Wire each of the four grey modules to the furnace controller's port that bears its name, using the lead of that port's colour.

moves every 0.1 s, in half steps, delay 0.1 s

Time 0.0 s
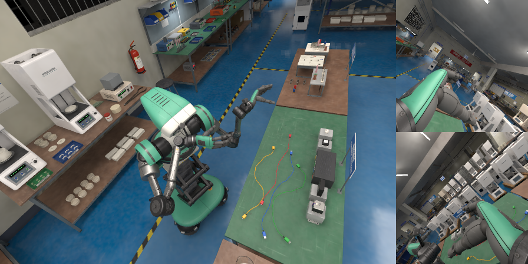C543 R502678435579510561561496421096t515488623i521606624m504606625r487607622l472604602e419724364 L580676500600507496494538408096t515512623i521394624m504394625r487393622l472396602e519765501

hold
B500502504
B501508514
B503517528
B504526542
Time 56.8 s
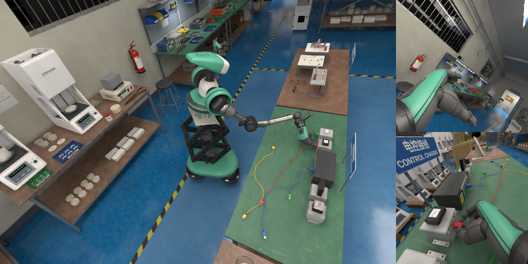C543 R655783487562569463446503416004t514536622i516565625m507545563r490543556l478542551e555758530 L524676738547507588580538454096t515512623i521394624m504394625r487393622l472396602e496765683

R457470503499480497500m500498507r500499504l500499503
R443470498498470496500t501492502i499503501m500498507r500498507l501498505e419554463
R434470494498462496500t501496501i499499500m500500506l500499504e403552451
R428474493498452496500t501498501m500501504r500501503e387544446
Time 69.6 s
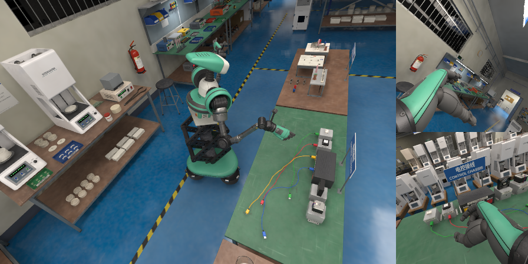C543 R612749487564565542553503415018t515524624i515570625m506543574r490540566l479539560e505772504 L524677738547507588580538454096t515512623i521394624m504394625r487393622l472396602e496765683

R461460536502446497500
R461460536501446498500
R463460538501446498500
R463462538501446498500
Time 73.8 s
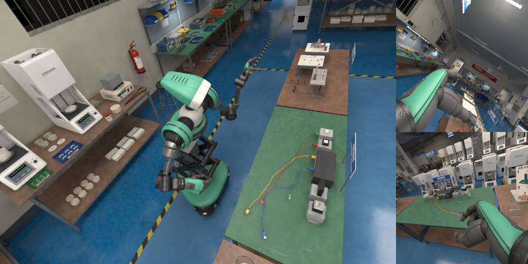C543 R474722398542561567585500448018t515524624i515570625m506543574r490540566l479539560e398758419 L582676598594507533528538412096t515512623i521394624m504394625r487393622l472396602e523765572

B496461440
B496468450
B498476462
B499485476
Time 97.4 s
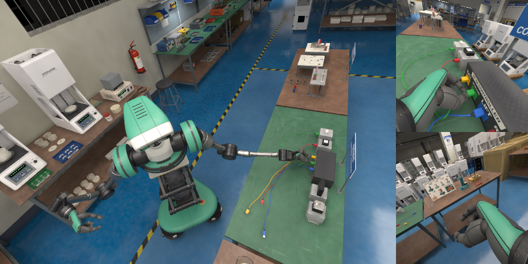C543 R342722348576561520526499403018t515524624i515570625m506543574r490540566l479539560e305758415 L634782451564570468455500411000t517459622i517444624m506456566r490459558l478460553e511759469

Lt498515502i497484501m500500503l500500502
Li499493500m500500502r500501504l500500502
L500498500t500502500i499499500m500500502
Lm500500502
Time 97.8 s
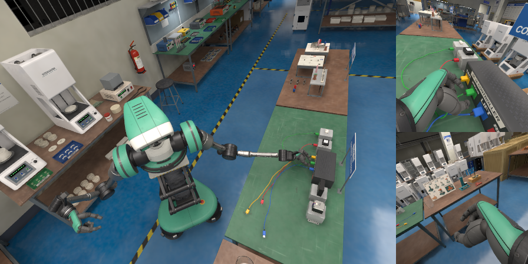C543 R342722348576561520526500403018t515524624i515570625m506543574r490540566l479539560e305758415 L634783451564570468455500411018t515476625i515429625m506457571r490460565l478460558e511759469

Li500501500m500500502l501500501
Lm500500502
L501498498
Ll500501501
L492490502
L476476503
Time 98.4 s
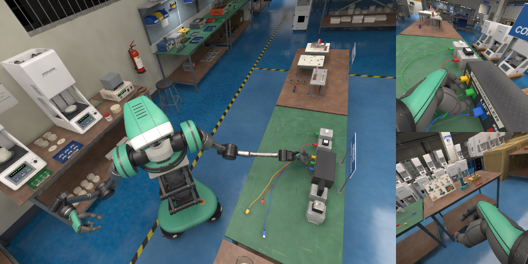C543 R342722348576561520526500403018t515524624i515570625m506543574r490540566l479539560e305758415 L634782451564570468455500411018t515476625i515430625m506457574r490460566l479461559e511759469

L458468498498506499500
L442464490498514499500
L425464479497524498500
L412468465498534496500e436536549
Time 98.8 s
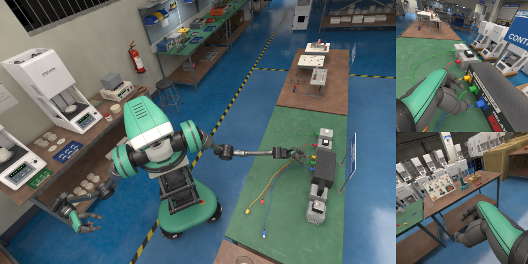C543 R342722348576561520526500403018t515524624i515570625m506543574r490540566l479539560e305758415 L624775449562569463449500414018t515476625i515430625m506457574r490460566l478461560e505764473

L404474457496544495500e432530558
L403480451495550497500e434520562
L403486447495554497500
L405490444497556498500
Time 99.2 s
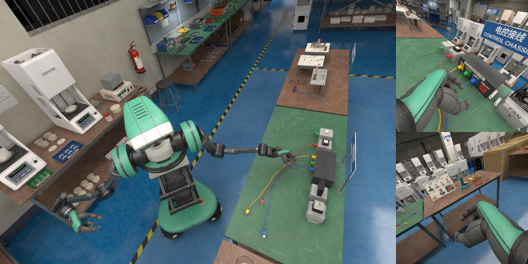C543 R342722348576561520526499403018t515524624i515570625m506543574r490540566l479539560e305758415 L603770439549566443424500435018t515476625i515430625m506457574r490460566l479461560e491771484

L406496442498556499500
L408500440498556499500e469486561
L409504439499556502500e480478559
L409510434502556501500e491476549
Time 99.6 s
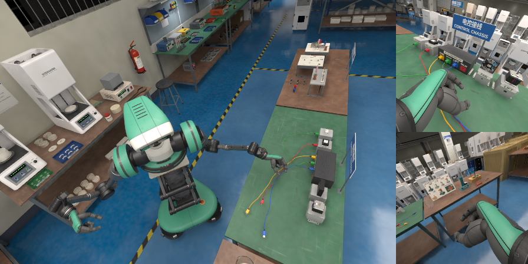C543 R342722348576561520526500403018t515524624i515570625m506543574r490540566l479539560e305758415 L582769426523565428405501470018t515476625i515430625m506457574r490460566l479461560e481770496

L414514435504556501500
L420522437506556502500
L429526440506554502500
L444530450507550500500
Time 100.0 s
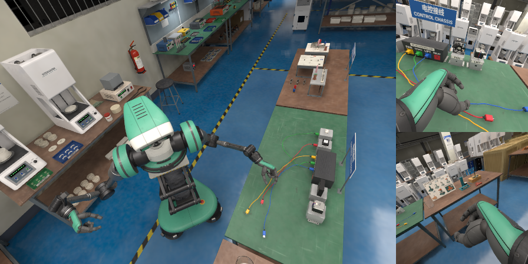C543 R342722348576561520526500403018t515524624i515570625m506543574r490540566l479539560e305758414 L563773412493568427400501510018t515476625i515430625m506457574r490460566l479461560e481765505

L460530463506542499500
L475532473506534499500
L485526483504524498500
L494516491503514499500
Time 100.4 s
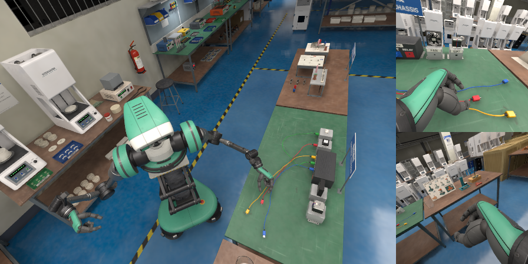C543 R342722348576561520526499403018t515524624i515570625m506543574r490540566l479539560e305758414 L554780405474572435407500538018t515476625i515430625m506457574r490460566l479461560e487760507

L498510496502508501500
L501504498500502500500
hold
L500498500
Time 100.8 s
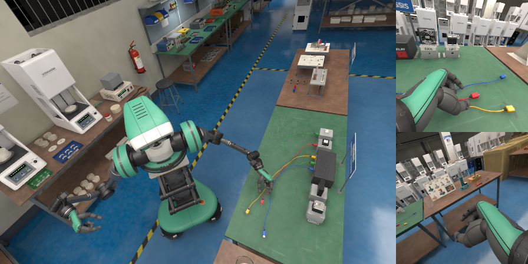C543 R342722348576561520526499403018t515524624i515570625m506543574r490540566l479539560e305758414 L554781404471572437409500542018t515476625i515430625m506457574r490460566l479461560e489759507

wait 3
L498500499
hold
hold
L498498499
L495502489
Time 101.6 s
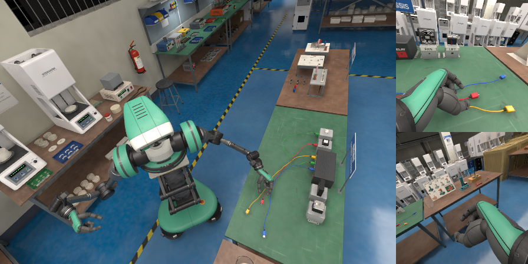C543 R342722348576561520526500403018t515524624i515570625m506543574r490540566l479539560e305758414 L553781404471572437409500542018t515476625i515430625m506457574r490460566l479461560e489760507

L492506480
L490510476
L488512475
L488516475500502500500
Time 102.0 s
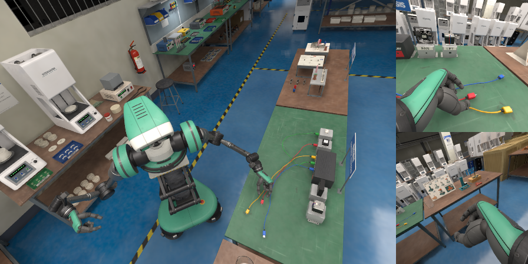C543 R342722348576561520526500403018t515524624i515570625m506543574r490540566l479539560e305758414 L552783400471572437409500542018t515476625i515430625m506457574r490460566l479461560e489761505

L490520479
L494520487
L497516493t500496500i500502500
L498510499t500495500i500504500
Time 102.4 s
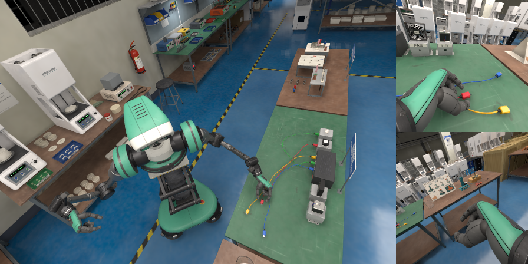C543 R342722348576561520526500403018t515524624i515570625m506543574r490540566l479539560e305758414 L550786396471572438410500543018t515476625i515430625m506457574r490460566l479461560e490762503

L498506499i500504500
Li500501500
Lt501492498i501507498m500500499r500500499l500499499
Lt500498500i500502500m500499500r500499500l501500500
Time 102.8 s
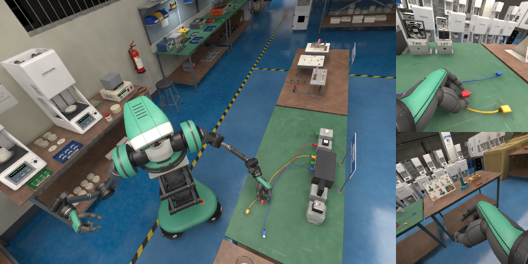C543 R342722348576561520526500403018t515524624i515570625m506543574r490540566l479539560e305758414 L550788395471572437410500543012t515472625i515433625m506457574r490460566l479461560e489763503

Lt500497500i500503500
Lt499498501m500500501r500500501
Lt500496500i500503500
Lt500495500i500503501
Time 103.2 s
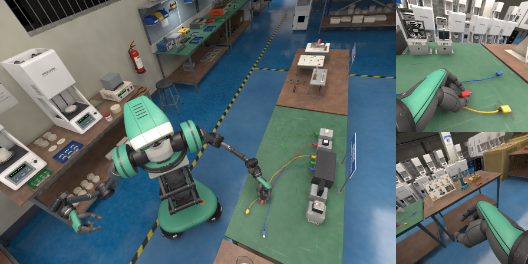C543 R342722348576561520526500403018t515524624i515570625m506543574r490540566l479539560e305758414 L550788395471572437410500543006t515467624i516437625m507456574r490460566l479461560e489763503

Lt500495500i500503501
Lt501485495i502514495m500500498r500500498l500499499
Lt504469485i506530485m500500497r500500497l500500497
Lt506458474i509540474m500500497r500500497
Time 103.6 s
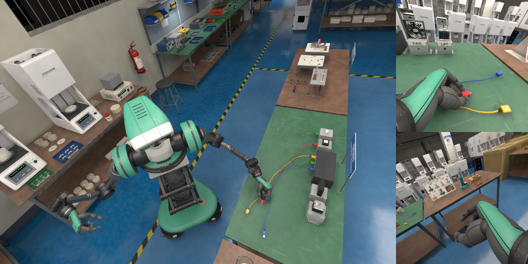C543 R342722348576561520526499403018t515524624i515570625m506543574r490540566l479539560e305758414 L550788395471572437410500543001t515464625i515438626m507457574r490460566l479461559e489763503

Lt506459475i509538476m500500497r500500497l501500497
Lt506458475i509540475m500500497r500500497
Lt506460476m500500497r500500497l501499498
Lm500500497r500500497l500500498
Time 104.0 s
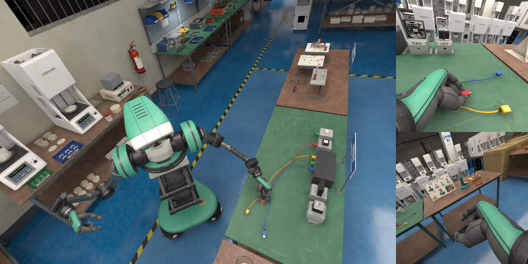C543 R342722348576561520526500403018t515524624i515570625m506543574r490540566l479539560e305758414 L550788395471572437410500543000t515461624i515438625m507456570r490460562l479461556e489763503

L500496500500498500500
L501482503499490502500m500500497r500499497l500500498
L504466508499480502500
L517452518496470502500m500500497l500499498
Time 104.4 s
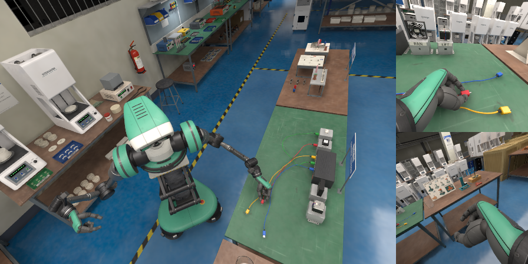C543 R342722348576561520526500403018t515524624i515570625m506543574r490540566l479539560e305758414 L550787395472572436408500540000t515461624i515438625m507456567r490460559l479461553e489763502

L532444531494462501500
L556450550494452501500m500499498r499499499l500499499
L576462563493446503500
L586478570494444501500e483520474
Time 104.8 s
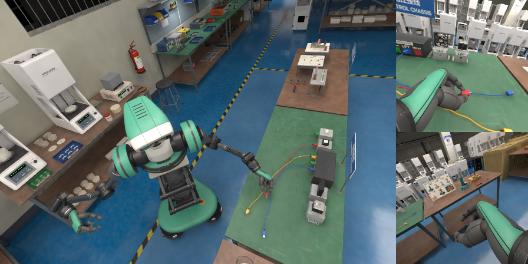C543 R342722348576561520526499403018t515524624i515570625m506543574r490540566l479539560e305758414 L558776402491569429401500513000t515461624i515438625m507456564r490459557l478459552e483767501

L593492570496442499500r500499499l500499499e492520466
L595502566497442501500
L596510562499444502500
L599516557502442501500
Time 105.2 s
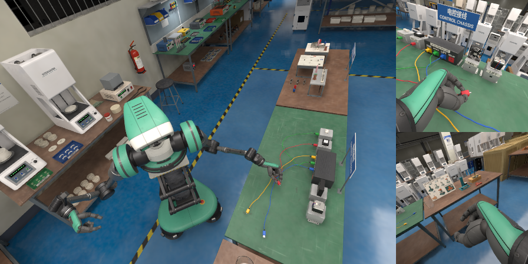C543 R342722348576561520526499403018t515524624i515570625m506543574r490540566l479539560e305758414 L578773417521567428404498471000t515461624i515438625m507455563r490458556l478458551e481771493

L602520552502442501500e536508428
L603522540503442502500e548498424
L598522530503442502500e558490416
L586520515505446503500e560482415
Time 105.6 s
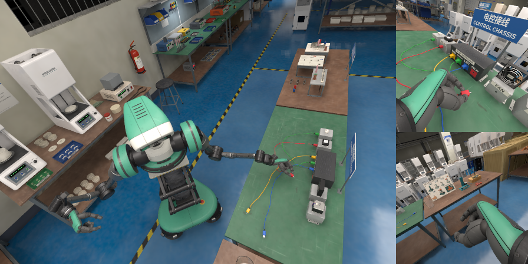C543 R342722348576561520526499403018t515524624i515570625m506543574r490540566l479539560e305758415 L600777429547567443425497434000t515461624i515438625m507455563r490458556l478458551e488773478

L571518502504450505500e560472418
L555512494503458502500
L540508491503468502500t505461477i509542474r500499500
L524504492503480502500
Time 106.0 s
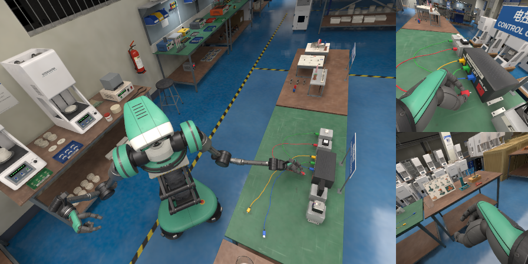C543 R342722348576561520526500403018t515524624i515570625m506543574r490540566l479539560e305758414 L617781431562570464453496412000t515461624i515438625m507455563r490458556l478458551e500768462

L513500494502488501500
L506500494
L504500498
hold
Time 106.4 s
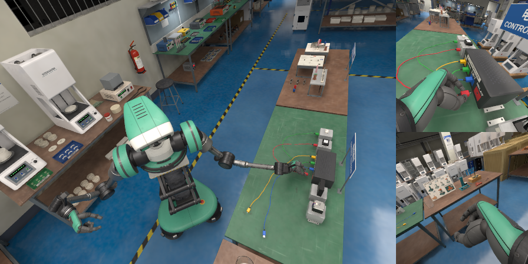C543 R342722348576561520526500403018t515524624i515570625m506543574r490540566l479539560e305758414 L620782430565571472463497407000t514461623i516438625m507455563r490457556l478458551e504765456

hold
hold
L508496491497496501500
L516496484494492501500t509461478
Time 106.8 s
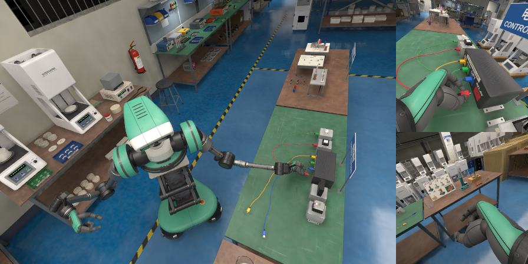C543 R342722348576561520526500403018t515524624i515570625m506543574r490540566l479539560e305758414 L621782430565571472463497407000t513461623i516438625m507455563r490457556l478458551e504764456

L516496487496492502500
L513498492
L509498494500500500500
L508500496
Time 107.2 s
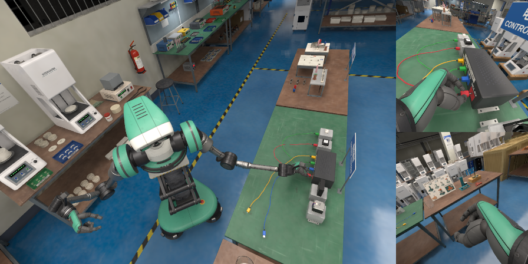C543 R342722348576561520526500403018t515524624i515570625m506543574r490540566l479539560e305758414 L624782427565571473467494406000t513461623i516438625m507455563r490457556l478458551e508761452

L508500496
L507500493
Lt511462478i509542474
hold
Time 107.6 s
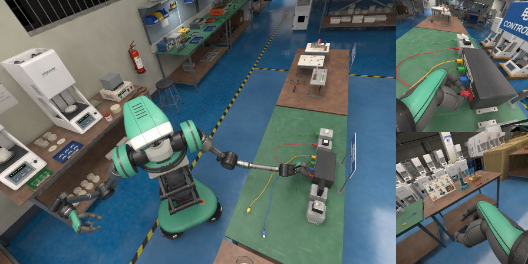C543 R342722348576561520526499403018t515524624i515570625m506543574r490540566l479539560e305758414 L625781427565571473467494406000t512460623i516438625m507455563r490457556l478458551e509760451

hold
L508504488
L511506483
L512506482
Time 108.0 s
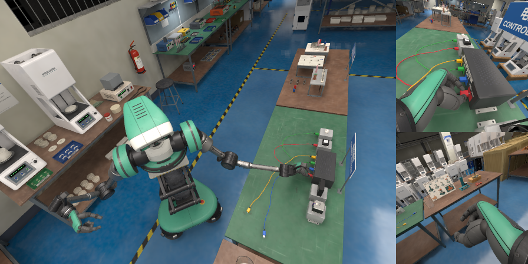C543 R342722348576561520526499403018t515524624i515570625m506543574r490540566l479539560e305758414 L625782426565571473467495406000t512460623i515437625m507455563r490457556l478458551e509759450

L513506485498502499500t511465479i510545473
L512506486
L512506486t509464477i510544475
L513504487
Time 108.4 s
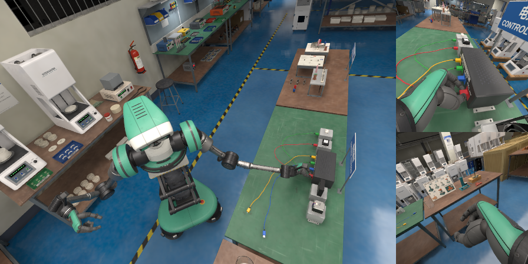C543 R341722349576561520526499404018t515524624i515570625m506543574r490540566l479539560e305758414 L626782425565571473468494406000t512458622i515435625m507455563r490457556l478458551e510758449

hold
hold
hold
L506504494
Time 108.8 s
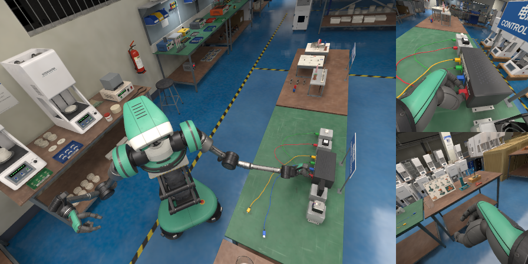C543 R341722349577561520526499403018t515524624i515570625m506543574r490540566l479539560e304758414 L626782425565571474468494405000t511455621i515433625m507455563r490457556l478458551e510757449

L501504498
L497502501
L496502502
hold
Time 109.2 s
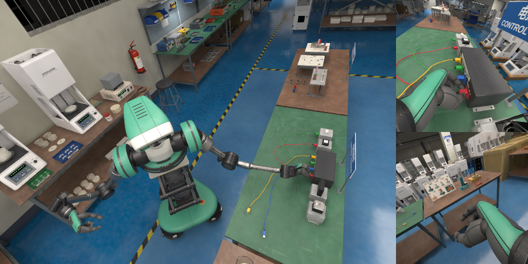C543 R342722348576561520526499403018t515524624i515570625m506543574r490540566l479539560e305758415 L626782425566570473467494406000t512456621i515433625m507455563r490457556l478458551e509759449

L497502501500502500500t508466478
hold
hold
L498500499t503481491i504526491
L501500498t500499500i500501500
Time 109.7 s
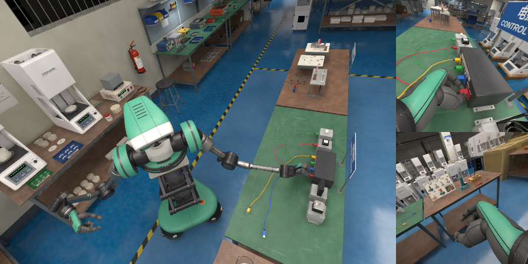C543 R342722348576561520526500403018t515524624i515570625m506543574r490540566l479539560e305758414 L626782425566570472466494406000t513456621i515433625m507455563r490457556l478458551e509759450

Lt500501500i500499500
L496498499i500498500
L486488503t500501500i500499500
L472476505500502500500t500502500i500499500
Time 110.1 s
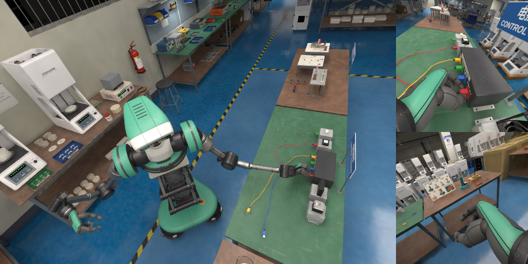C543 R342722348576561520526500403018t515524624i515570625m506543574r490540566l479539560e305758415 L626782425565570472466494406000t512458622i514430626m507455563r490457556l478458551e509759450

L454466500498510499500t501513501i500495499m500501504r500502503l500501503
L437464496499518497500t502515502m500502507r500503504
L420466490501530496500t502513502i501498500m500502507r500502506l501502506e443548549
L407472481499540494500t501507501i500502500m499500506l501501503e435548560
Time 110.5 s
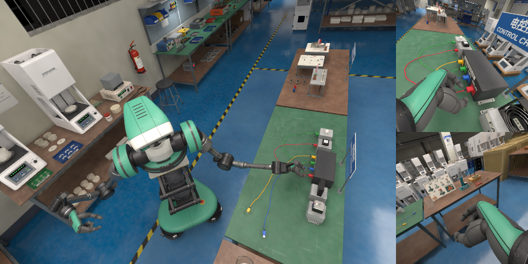C543 R342722348576561520526500403018t515524624i515570625m506543574r490540566l479539560e305758414 L614774424563569466457495410014t514470623i514425625m507457568r490459559l478459553e502766454

L403478476496548495500i500504500m499499504e431542567
L402482473496554495500t500502500i500504500r500500502l500500502e433530571
L402484470498558496500m500500502r500500502e441520574
L403490469498558496500m500500501r500500502e447512575
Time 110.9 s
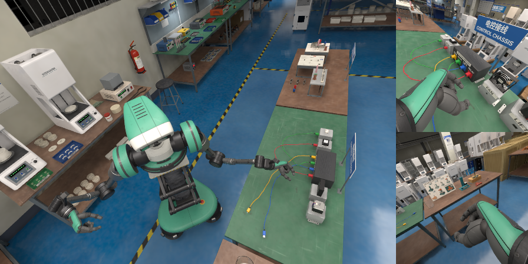C543 R342722348576561520526499403018t515524624i515570625m506543574r490540566l479539560e305758414 L593770418550566444428496431018t514475624i515429625m506457573r490460563l478460557e488775468

L405496465498558496500r500500502l500500502e455504574
L405498463498558499500t501501500e464494572
L406500461500558500500e475486570
L406504461501558498500
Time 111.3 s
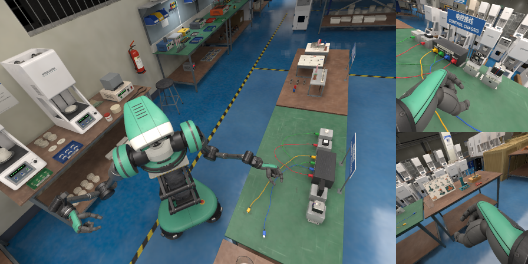C543 R342722348576561520526499403018t515524624i515570625m506543574r490540566l479539560e305758414 L571768410524565428406497466018t515476624i515429625m506457574r490460566l478460559e478776483

L408510458503560499500
L409514456503560499500
L412518455504558498500
L418522457507558497500
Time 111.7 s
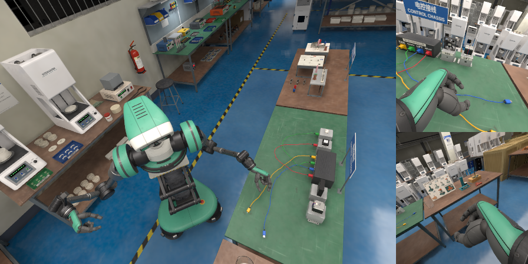C543 R342722348576561520526500403018t515524624i515570625m506543574r490540566l479539560e305758415 L550771401493567426400499509018t515477624i515429625m506457574r490460566l478460559e475771496

L434526463507556497500
L449530468507550497500
L466532475504542498500
L478530483504532498500
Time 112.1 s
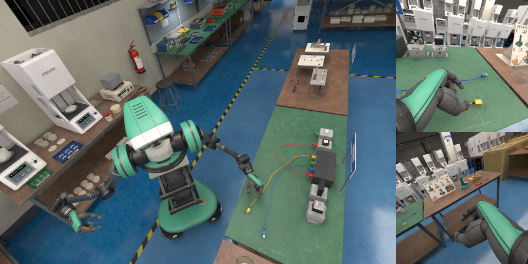C543 R342722348576561520526500403018t515524624i515570625m506543574r490540566l479539560e305758415 L536777393468571438411500545018t515477624i515429625m506457574r490460566l478460559e482766502

L488522489503520499500
L496512495501512498500
L499506497
hold
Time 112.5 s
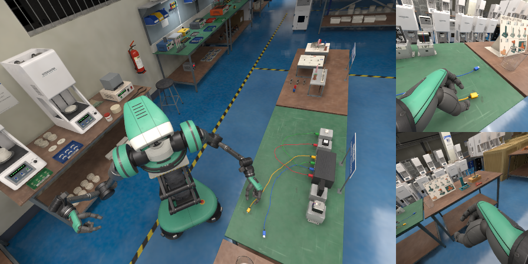C543 R342722348576561520526500403018t515524624i515570625m506543574r490540566l479539560e305758415 L533781392461573444418500558018t515477624i515429625m506457574r490460566l478460559e487764503

hold
hold
L494502491
L488506482
L485512476
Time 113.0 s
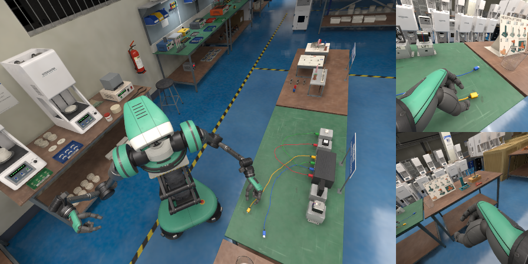C543 R342722348576561520526499403018t515524624i515570625m506543574r490540566l479539560e305758415 L533781391461573444418500558018t515477624i515429625m506457574r490460566l478460559e487764502

L485516476
L487520479
L490522483
L492518487
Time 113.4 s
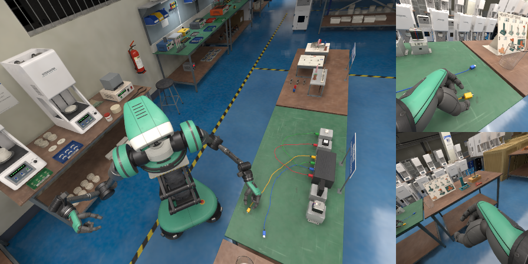C543 R342722348576561520526500403018t515524624i515570625m506543574r490540566l479539560e305758415 L530785386461573444418500558018t515477624i515429625m506457574r490460566l478460559e487766500

L496514492t500498500i500502500
L498510496t500496500i500504500
L498506499i500504500
Lt500496500i500504500
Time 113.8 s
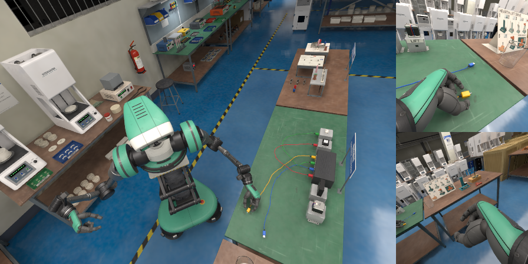C543 R342722348576561520526500403018t515524624i515570625m506543574r490540566l479539560e305758415 L529788384461573444418500558016t515475624i515431625m506457574r490460566l478460559e486767498

Lt500492498i501509498r500500499l501500499
Lt499500500i500502500r500500501l501501500
Lt500498501i500503501
Lr500500501l500500501
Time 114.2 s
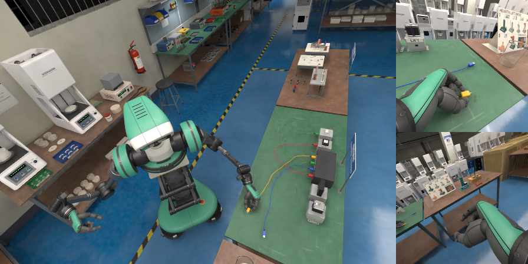C543 R342722348576561520526500403018t515524624i515570625m506543574r490540566l479539560e305758415 L528788384461573444418500558006t515469623i516438624m506457574r490460566l479461559e486767498

Lt500497500i500505500
Lt500495500i500507500
Lt500495500
Lt501490497i502511496r500500499l500500499
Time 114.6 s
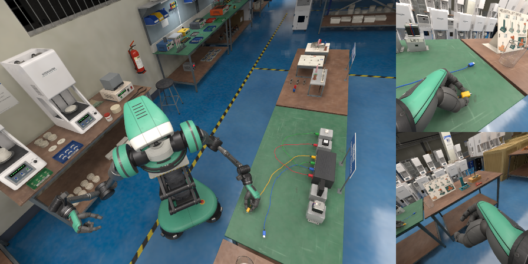C543 R342722348576561520526500403018t515524624i515570625m506543574r490540566l479539560e305758415 L528788384461573444418500558004t515468625i515440626m506457574r490460567l479461560e486767498

Lt503474489i505526487m500500497r500500497l500500497
Lt506460478i509538475l501500497
Lt506458476i509539474m500500497r500500497
Lt506457475i509540473m500500497r500500497l501499498
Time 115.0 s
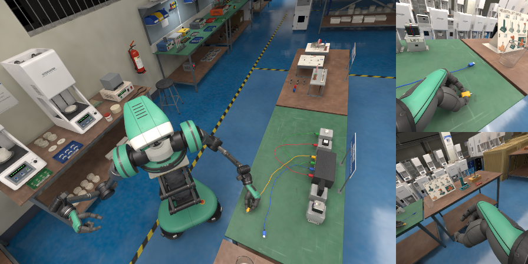C543 R342722348576561520526500403018t515524624i515570625m506543574r490540566l479539560e305758415 L528788384461573444418500558001t515466624i516443625m506457572r490460564l479461557e486767498

Lt506458476m500500497r500500497l500500498
Li510542473m500500497r500500497l500500498
Lt506460477m500500497r500500497l500500498
hold
L502498501500498500500i510543472m500500497r500499497l500499498
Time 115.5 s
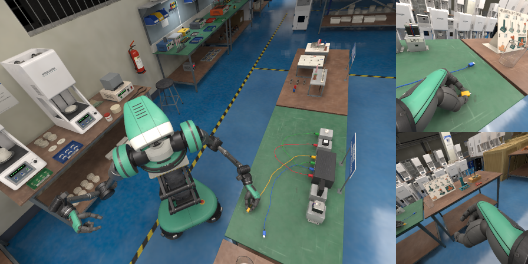C543 R342722348576561520526500403018t515524624i515570625m506543574r490540566l479539560e305758415 L528788384461573444418500558000t515464624i516441626m506456567r490460560l479460554e486767498

L501484503499490502500
L504468505499482502500
L515454510498470503500m500499498r499499499l500499499
L531446518496462502500
